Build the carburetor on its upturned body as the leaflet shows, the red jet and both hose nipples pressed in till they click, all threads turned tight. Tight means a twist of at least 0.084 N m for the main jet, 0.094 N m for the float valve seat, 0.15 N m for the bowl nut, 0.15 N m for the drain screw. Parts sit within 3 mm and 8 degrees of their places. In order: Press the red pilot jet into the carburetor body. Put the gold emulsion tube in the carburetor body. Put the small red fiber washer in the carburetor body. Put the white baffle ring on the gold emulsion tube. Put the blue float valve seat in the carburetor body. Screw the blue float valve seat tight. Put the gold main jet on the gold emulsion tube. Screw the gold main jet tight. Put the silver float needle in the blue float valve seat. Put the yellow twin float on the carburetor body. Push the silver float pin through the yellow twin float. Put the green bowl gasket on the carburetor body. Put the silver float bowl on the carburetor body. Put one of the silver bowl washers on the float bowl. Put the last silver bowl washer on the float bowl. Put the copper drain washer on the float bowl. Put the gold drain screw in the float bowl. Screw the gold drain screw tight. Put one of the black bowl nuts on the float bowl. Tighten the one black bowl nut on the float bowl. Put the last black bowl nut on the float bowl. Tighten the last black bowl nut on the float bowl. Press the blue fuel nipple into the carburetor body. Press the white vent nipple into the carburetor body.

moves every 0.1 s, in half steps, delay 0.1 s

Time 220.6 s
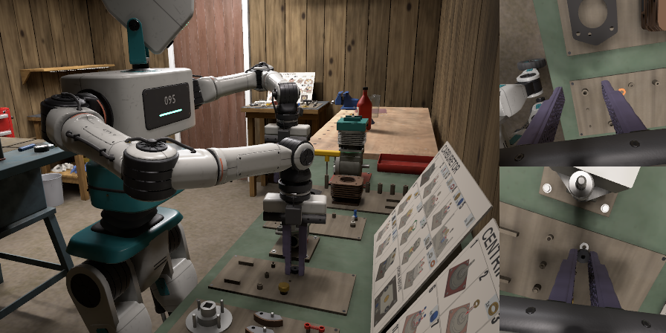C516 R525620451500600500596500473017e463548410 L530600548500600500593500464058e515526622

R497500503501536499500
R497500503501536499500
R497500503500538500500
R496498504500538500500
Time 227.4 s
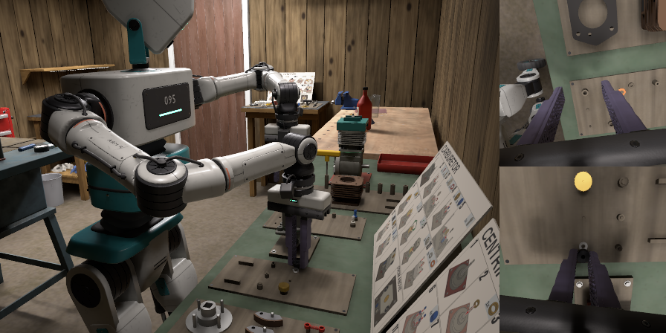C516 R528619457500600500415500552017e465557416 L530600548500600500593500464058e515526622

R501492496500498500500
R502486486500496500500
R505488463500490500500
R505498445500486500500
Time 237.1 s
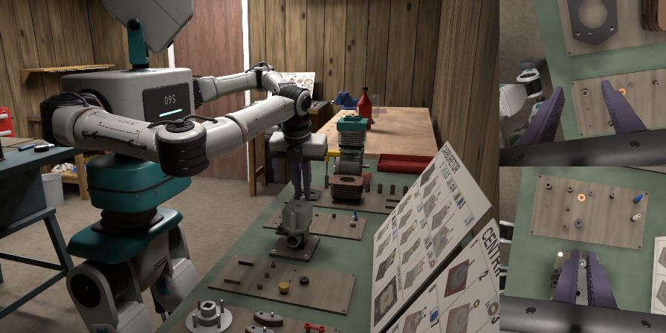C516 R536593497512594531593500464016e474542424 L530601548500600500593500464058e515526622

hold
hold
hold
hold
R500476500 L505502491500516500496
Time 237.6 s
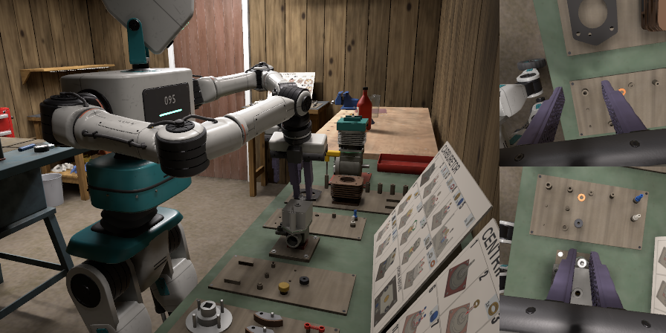C516 R536593497512594531593500464020e474542424 L530600548500600500593500464058e515526622

R496456493499500501500 L515504481500534500488
R472458465494500503500 L523506470500552500500
R447474437490500505500 L529508464500566500478
R434488419487500505500 L531510458500574500500
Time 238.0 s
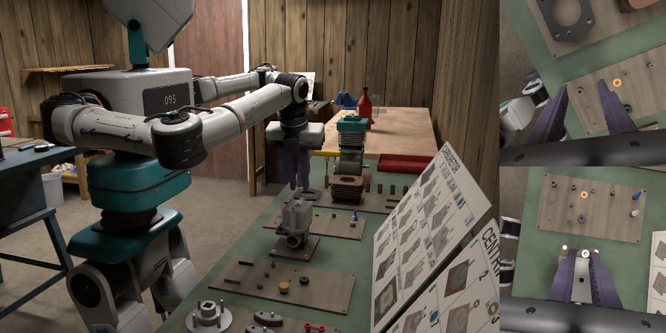C516 R530585489511596527593500464020e471537419 L535602543500600500574500433036e519526615

R430496414489500506500 L534510455500578500491e526496455
R427500412487500507500 L534512455499578499500
R425502410486500506503 L534518458500576497495
R427502412486498506500 L526538467500562497500
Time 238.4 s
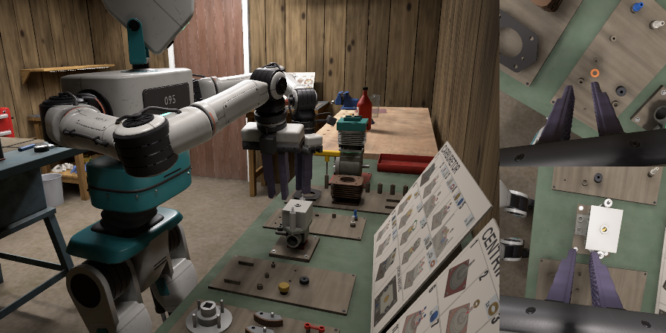C516 R515585470508598518593499463020e459536405 L542605533500600500525500403022e524527605

R427500412486498509504 L518554475500544500500
R427500412486500509500 L511552488500524500500
R427500412486500506500 L503538497
R425506413486500506500 L500520500
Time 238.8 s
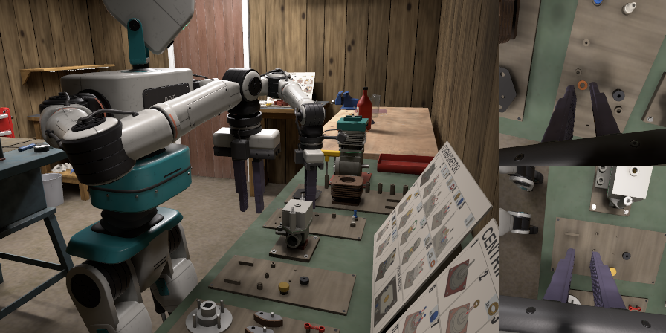C516 R499585451504600508593499464024e444535395 L545615530500600500504500400022e527531601

R430518417487500507503 L500506500
R447546437490500507500
R465570459492500506500
R484568479
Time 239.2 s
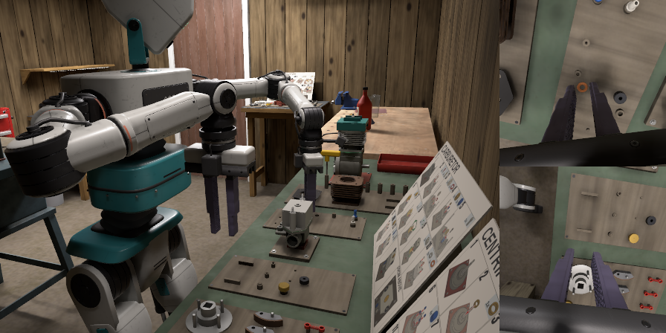C516 R488594437500600501593500464027e431538389 L545616530500600500504500400022e527532601

R496550493e487514496
R500526500e494504497
R500508500500500500503
hold
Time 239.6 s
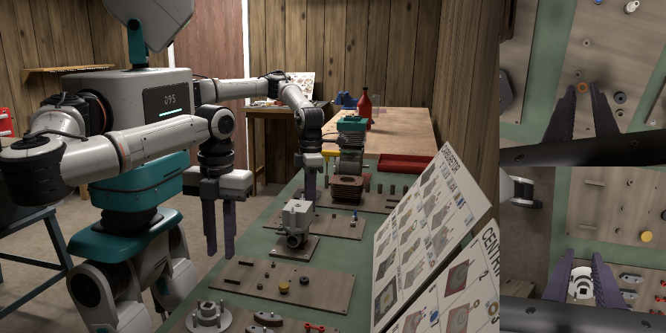C516 R487601436500600500593500464027e429540389 L545616530500600500504500400022e527532601

hold
hold
hold
hold
hold
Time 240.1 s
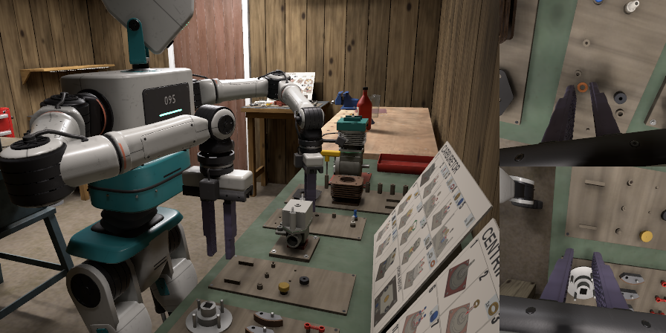C516 R487600436500600500593500464030e429540389 L545616530500600500504500400022e527532601

hold
hold
L500514500
L499528501
L499530501
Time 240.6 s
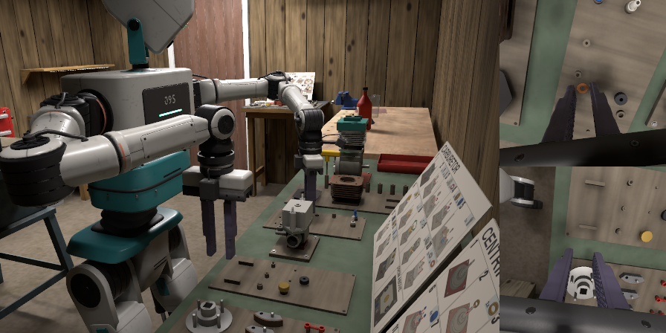C516 R487600436500600500593500464030e429540389 L545619530500600500504500400022e527533600

L500520500
L500510500
L500504503
L501502517
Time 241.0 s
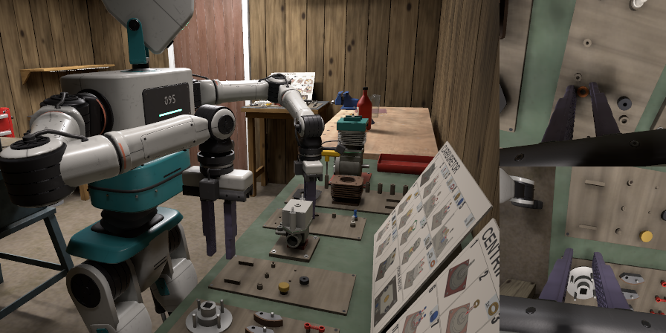C516 R487600436500600500593500464030e429540389 L545621530500600500504500400021e527534600

L500502533
L498502540
L498502537
L499502521e491494519
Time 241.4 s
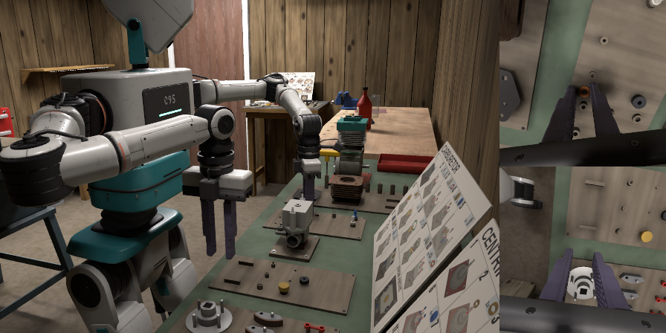C516 R487600436500600500593500464030e429540389 L544621537500600500504500400022e524534607

Le499496504
hold
hold
L500490500500492500500
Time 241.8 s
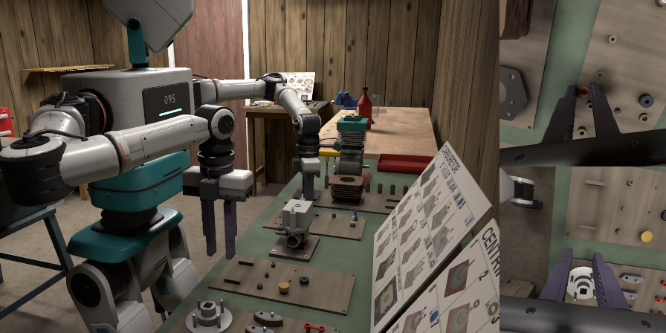C516 R487600436500600500593500464030e429540389 L545621538500600500504500400022e524534607

L499482499500482500500
L500484497500470500500
L501494499500460500500
L503498500500456500500
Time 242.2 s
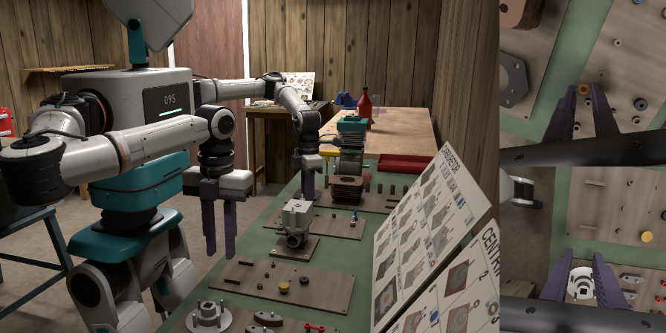C516 R487600436500600500593500464030e429540389 L544619538500600500525500403022e524533608

L501500501500454500500
L500500503500454500500e499494501
L500500503500454500500
L500498500500454500500
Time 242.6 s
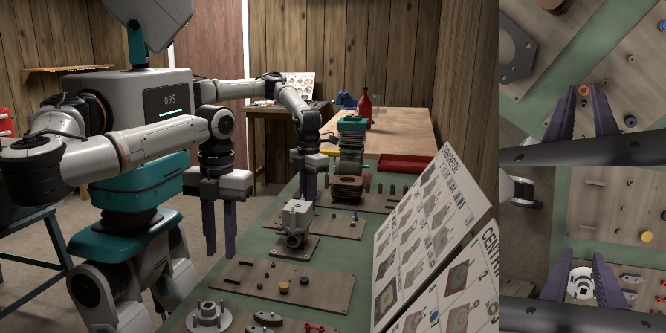C516 R487601436500600500593500464030e429540389 L545619538500600500557500418022e524532608

L499500501500454500500
L500500503500456500500
L501500501500456500500
L501500501500458500500
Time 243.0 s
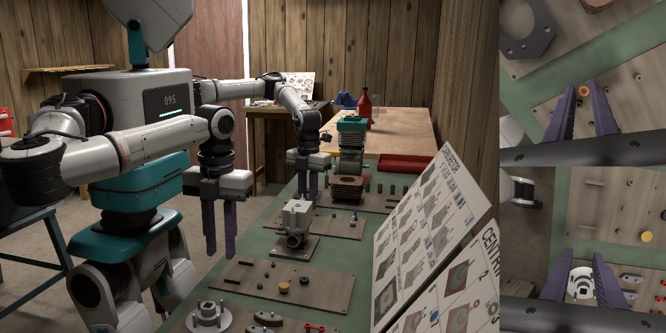C516 R487600436500600500593500464030e429540389 L545619539500600500582500442022e523533608

L500500500500466500500
L500500500499480499500
hold
L500500500500500500500
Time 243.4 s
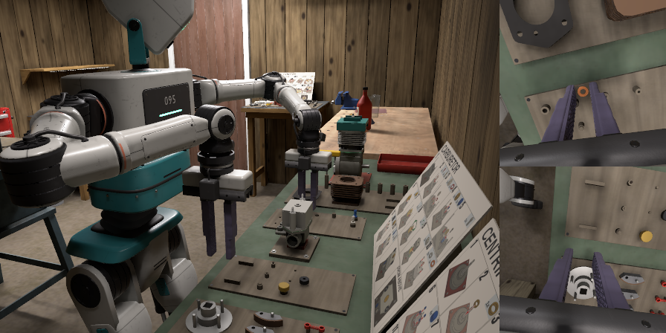C516 R487600436500600500593500464030e429540389 L545619539500600500590500457022e523533609

hold
hold
L500506500
L499514501
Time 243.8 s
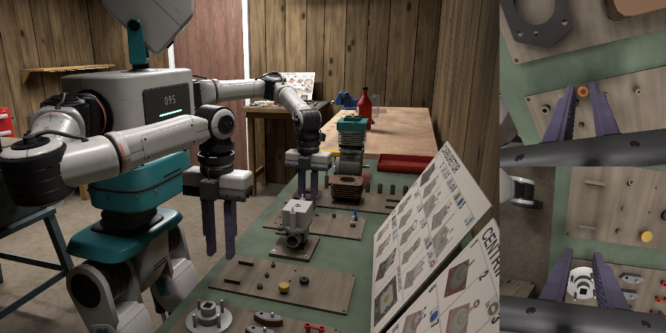C516 R487600436500600500593500464030e429540389 L545619539500600500590500457022e523533609

L499516501
L500512500
L500506500
L499502501
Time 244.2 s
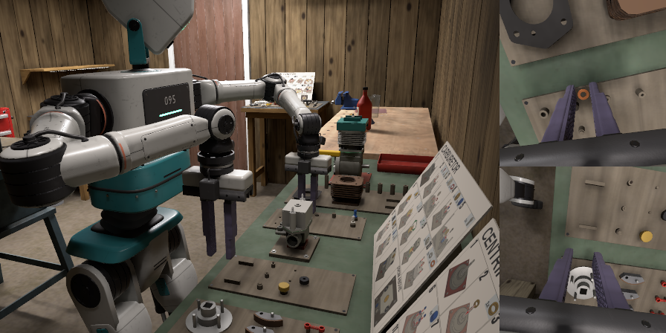C516 R487600436500600500593500464030e429540389 L545621539500600500590500456022e523534608

L487502507
L474502514
R499500501 L465502517e488494519
L464502518
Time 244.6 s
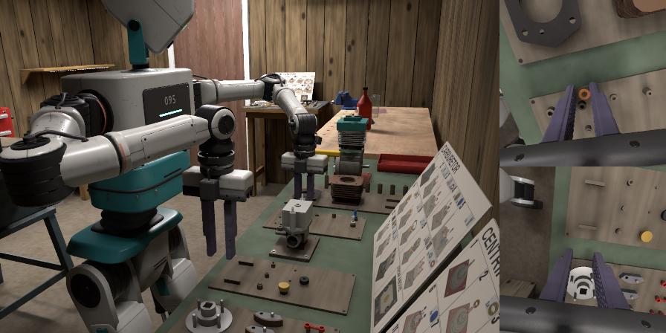C516 R487600436500600500593500464030e429540389 L540621541500600500590500456021e522534611

L464502518
L464502518
L464502518
L464502518
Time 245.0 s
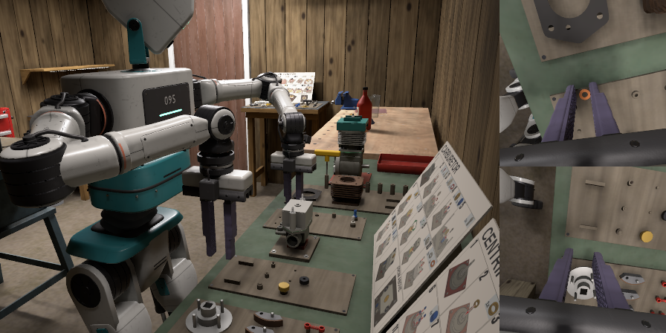C516 R487601436500600500593500464030e429540389 L533621545501600500590499456021e519534616

L467502518
L472502515
L483502509
hold
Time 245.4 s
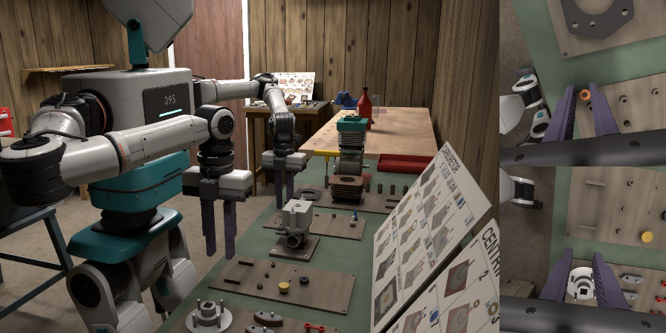C516 R487601436500600500593500464030e429540389 L527621547500600500590499456021e517534619

hold
hold
L500502500500506500500
L499502499500512500500
L494502503
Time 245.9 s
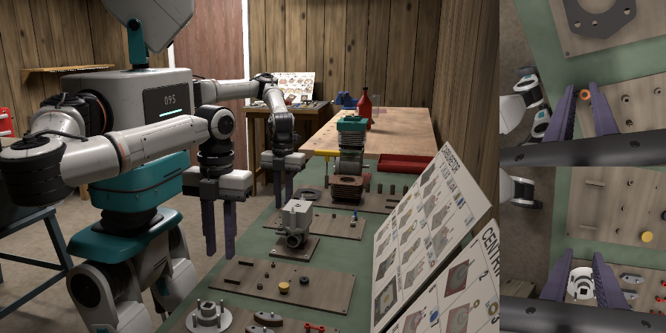C516 R487601436500600500593500464030e429540389 L527621547500600500589499454021e517534619

L487502507
L482502510
L483502509
L492502506
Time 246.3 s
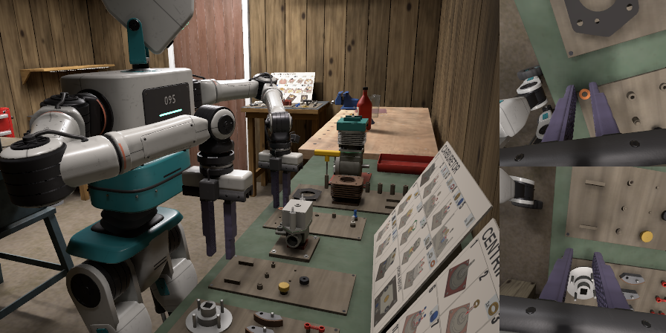C516 R487600436500600500593500464030e429540389 L524621549500600500588500452022e515535621

hold
hold
L500500500
hold
L500500500
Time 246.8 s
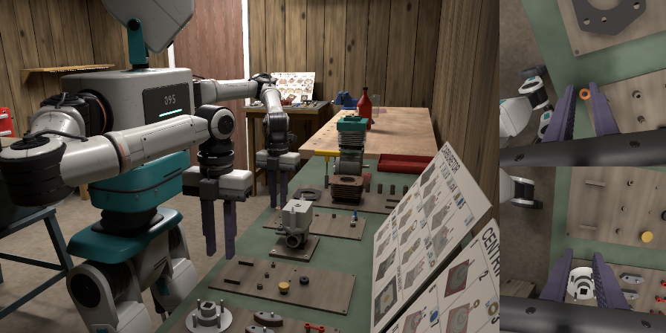C516 R487600436500600500593500464030e429540389 L523621549500600500588500452022e515535622

hold
L500500500
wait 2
L500492500500490500500
L500486500500478500500
L500490500500466500500
L499496501500458500500e499496499
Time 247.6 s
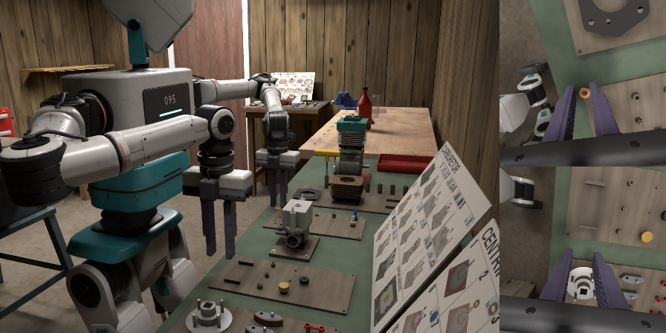C516 R487600436500600500593500464030e429540389 L523620549500600500592500462022e515534622

L497500503500456500500
L497500503500454500500
L497500503500454500500
L499500501500454500500
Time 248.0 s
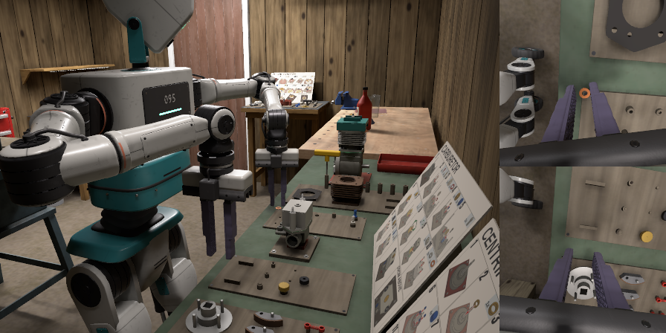C516 R487601436500600500593500464030e429540389 L523619550500600500600500495022e514534622

L499500501500456500500
L499500501500456500503
L497500503500460500500e500496503
L497500503500466500500
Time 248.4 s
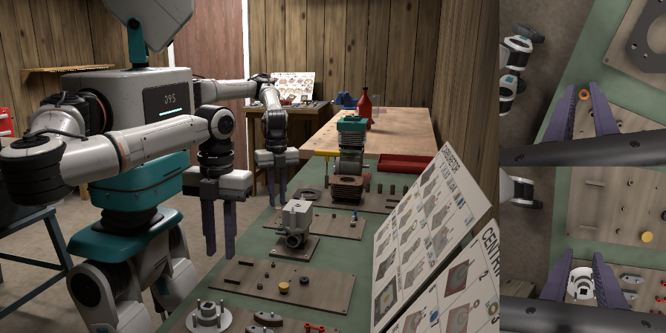C516 R487601436500600500593500464030e429540389 L522619550500600500596500529022e514534623

L499500501500480500500
hold
hold
L500500500500500500500
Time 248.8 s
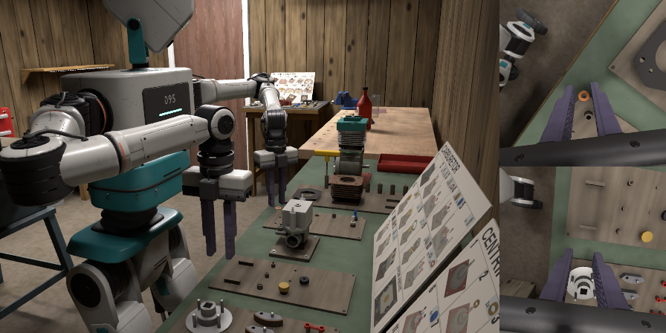C516 R487600436500600500593500464030e429540389 L522620551500600500591500541025e514534623

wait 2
L501504499
L503510497
L503514497
L500512497
hold
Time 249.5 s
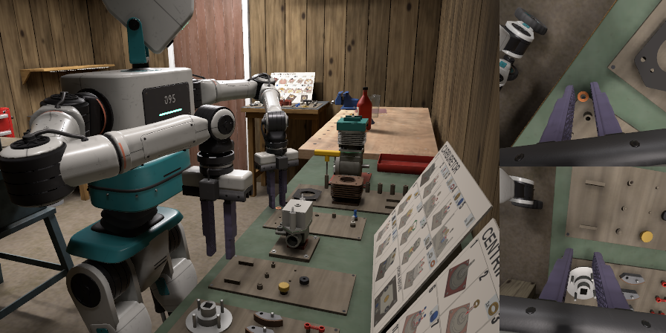C516 R487600436500600500593500464030e429540389 L522622550500600500591500541025e515535622

hold
hold
L500500500500500500490
hold
hold
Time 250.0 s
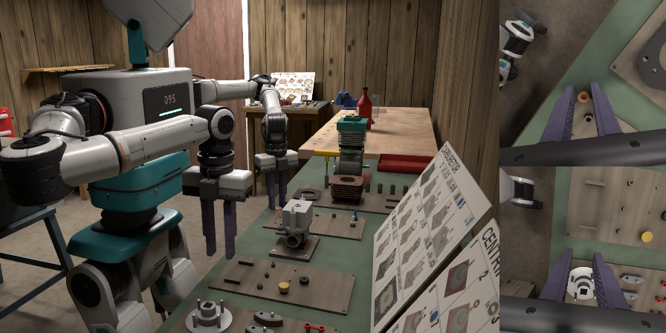C516 R487600436500600500593500464030e429540389 L522622550500600500591500541017e515535622

L500500500
hold
hold
L500480500
L500456500
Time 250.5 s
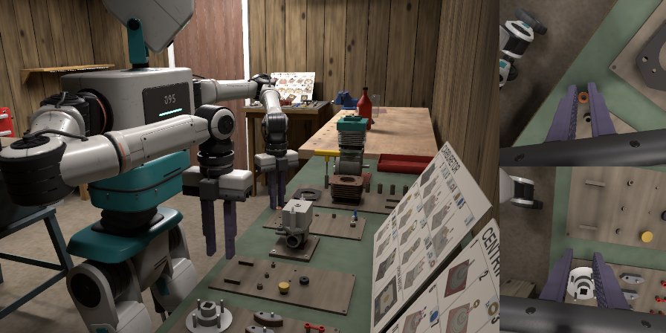C516 R487601436500600500593500464030e429540389 L522621550500600500591500541016e514535622

L500430500
L500412497
L501402490500504500500e499460499
L504404479500508500500
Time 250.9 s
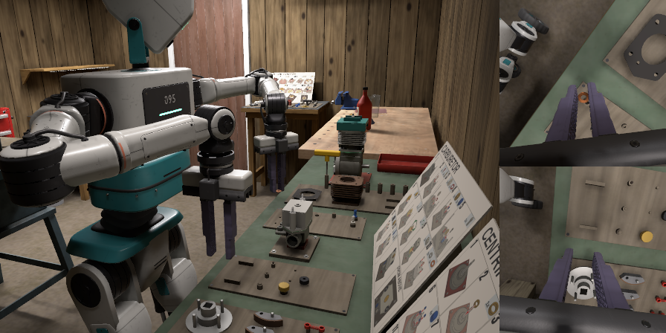C516 R487601436500600500593500464030e429540389 L522603549501600499592500540016e513529624

L506414456501516501500
L509428435501522501500
L512452418501528501500
L514472406500534500500
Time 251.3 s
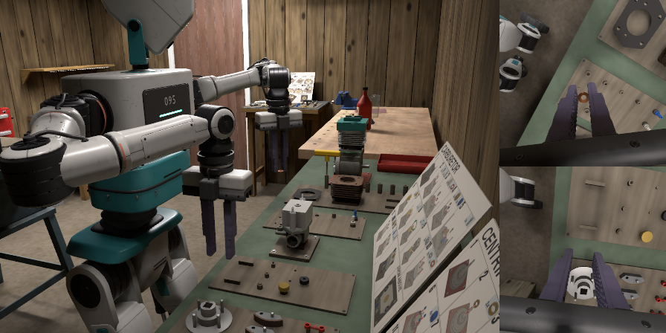C516 R487600436500600500593500464030e429541389 L524587536500600500597500525016e521521611

L514488401500536500500
L514498398500536500500
L514502398499536499500
L514500398497534500500e517494403
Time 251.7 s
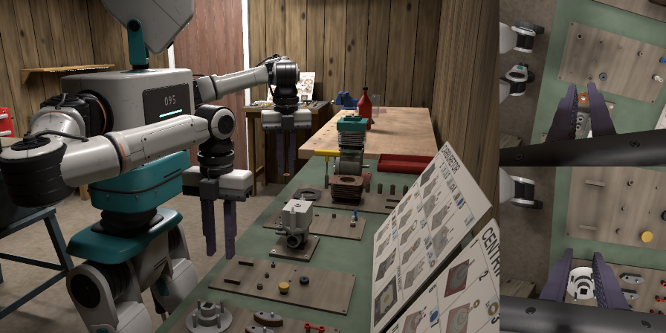C516 R487601436500600500593500464030e429541389 L528585514500600501600500497016e528519589

L517500398497534500500e510494402
L515502399499536499500
L514510406499534499500
L514516418499528499500
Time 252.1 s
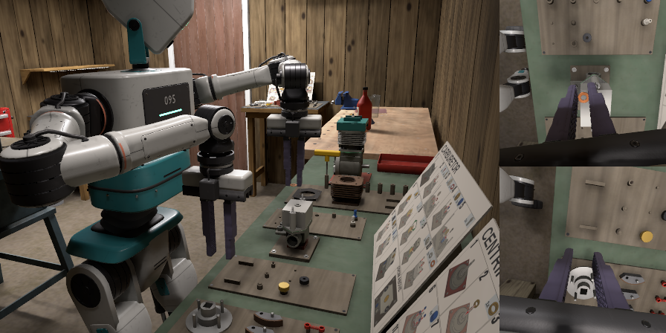C516 R487601436500600500593500464030e429540389 L530586493499600501596501472016e530519567

L511528450497518497500
L505534483
L503524500
hold
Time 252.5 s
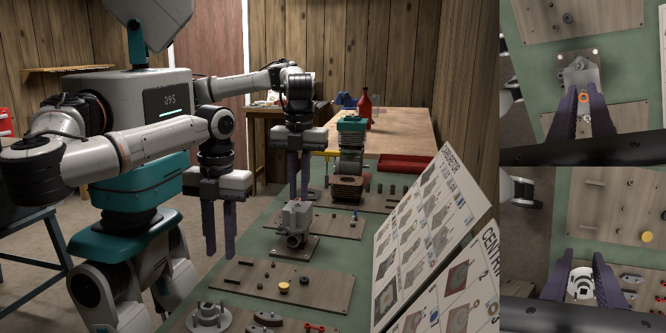C516 R487600436500600500593500464030e429540389 L532591486500600500593500464016e529522561

L500502500
hold
L500502500
L500508500
L500516500
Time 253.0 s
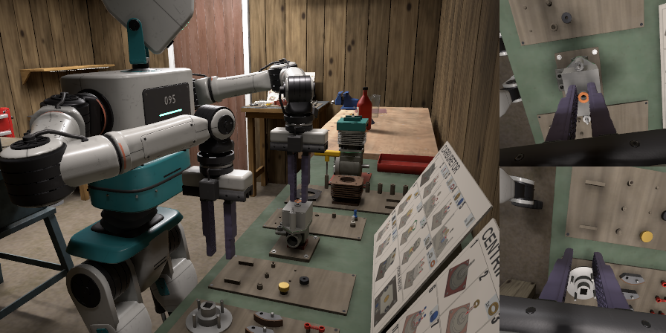C516 R487600436500600500593500464030e429540389 L532592486500600500593500464016e529523561

hold
hold
hold
L500502500
L500500500500500500508
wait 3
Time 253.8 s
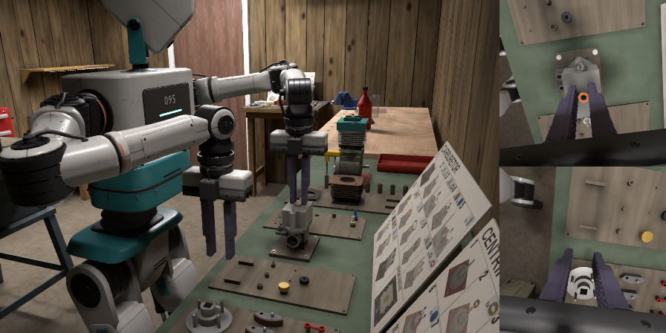C516 R487601436500600500593500464030e429540389 L532593486500600500593500464016e530523561

hold
hold
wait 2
R518502498 L501478501
R538506497 L502458510
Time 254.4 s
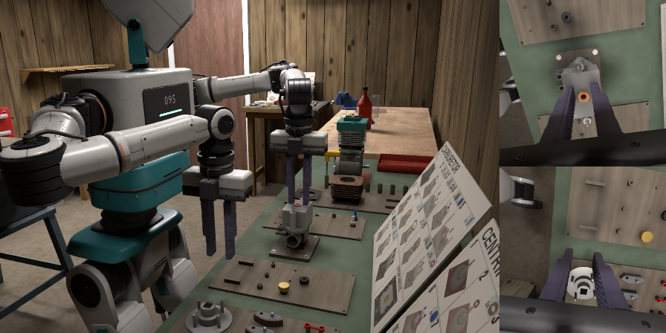C516 R488601436500600500593500464030e430540389 L532592486500600500593500464024e529522561

R559510495 L500460544
R575510494 L498476578
R586510493 L499490600
R587512492 L499498606501500501500
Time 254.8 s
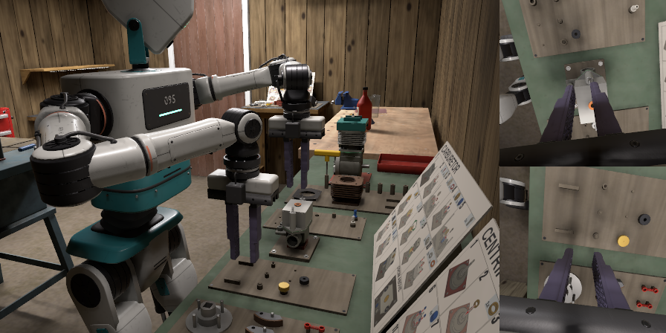C516 R504603435499600501593501464030e442542394 L532586501501600499593499464024e530520576

R582518492 L499500609
R571524492 L499500609501500501503e480500602
R542530496 L498500608
R516530498 L498502608
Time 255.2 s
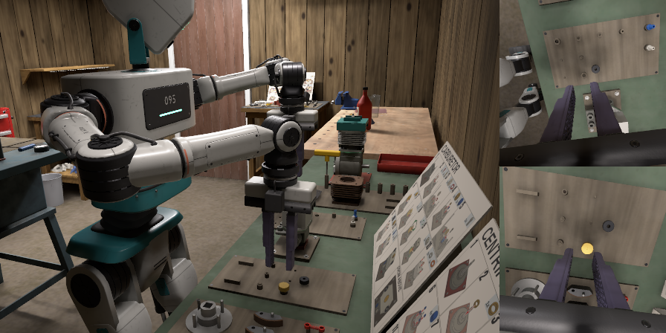C516 R518608434499600501593501464030e452544400 L531586524501600499593499464024e526521600

R501520499 L498506608
L497516602
L498542581
L500564552503500500503
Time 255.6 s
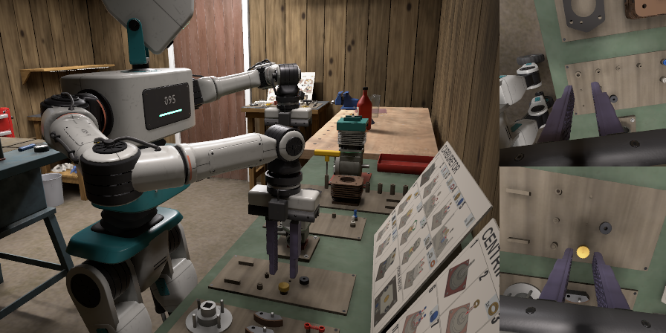C516 R518610434500600500593500464030e451545400 L530590545500600499593499464027e516526619

L501564525
L499548507501500501500
L500524500
L500508500
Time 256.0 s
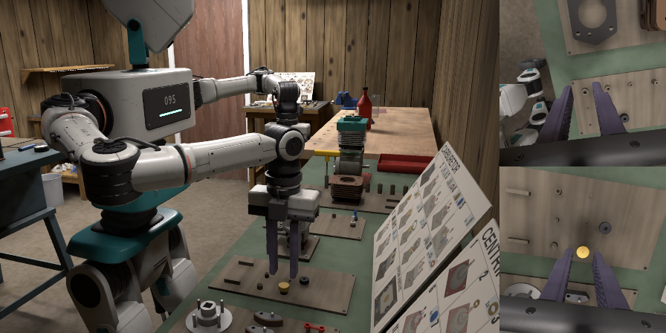C516 R518610434500600500593500464030e451545400 L530600548500600500593500464030e515530622

hold
L500500500
R500502500
R500514500
R500526500
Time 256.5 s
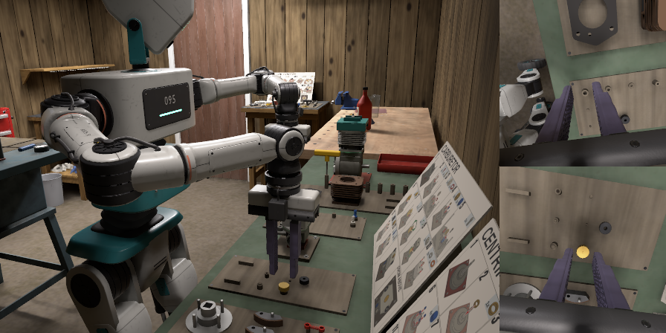C516 R518611434500600500593500464030e451545400 L530601548500600500593500464030e515530622

R499530499
R499528499
R501522499
R500518500
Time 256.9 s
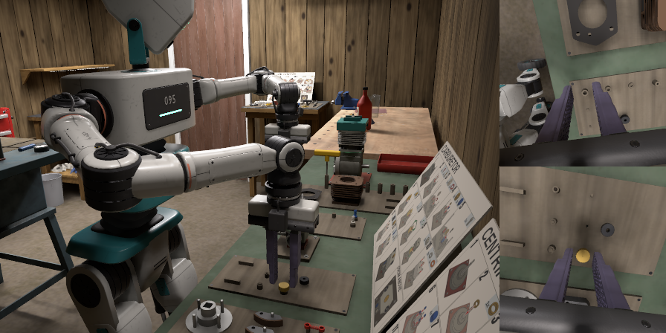C516 R518617434500600500593500464030e451548400 L530600548500600500593500464030e515530622

hold
R500504500
hold
R500500500500500500483
hold
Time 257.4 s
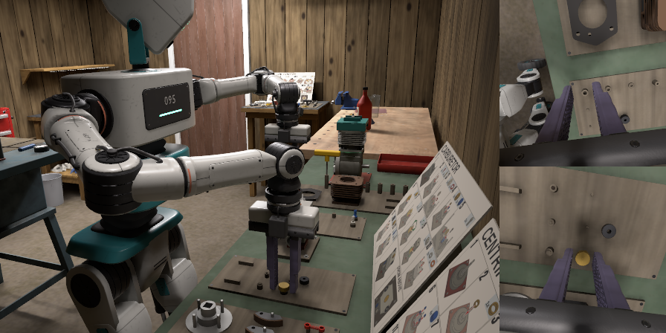C516 R518619434500600500593500464030e451549400 L530600548500600500593500464030e515530622

hold
hold
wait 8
R500494500500500500490
R500484500
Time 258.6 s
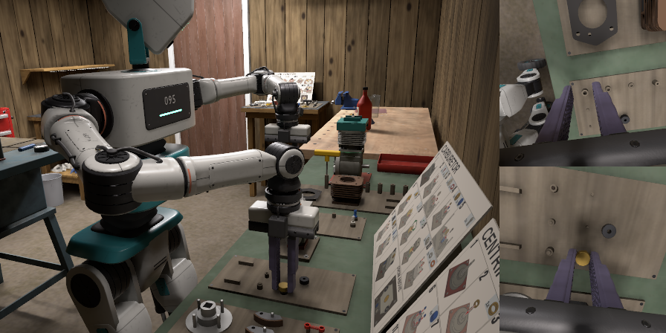C516 R518619434500600500593500464021e451548400 L530600548500600500593500464030e515530622

R500470500
R500458500
R500434500
R500412503500496500500
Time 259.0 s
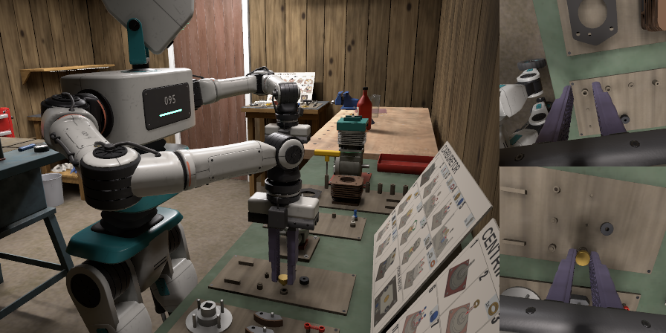C516 R518611434500600500593500464021e451544400 L530600548500600500593500464030e515530622

R503402511500486500500
R506402522500474500500
R513416542499450501500
R516434559499430501500
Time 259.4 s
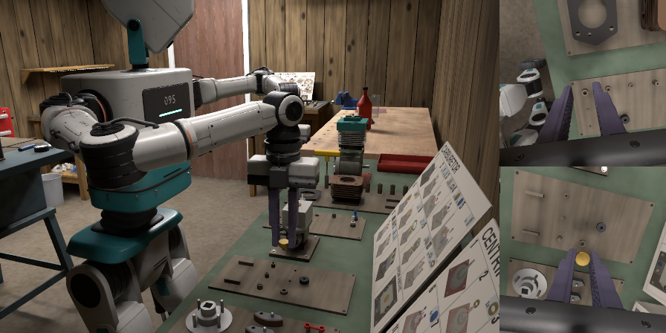C516 R519590437501600500598500478021e455535402 L530600548500600500593500464030e515530622

R519460570500418500500
R519482573500414500500
R518496574500412500500
R521500574501412499500
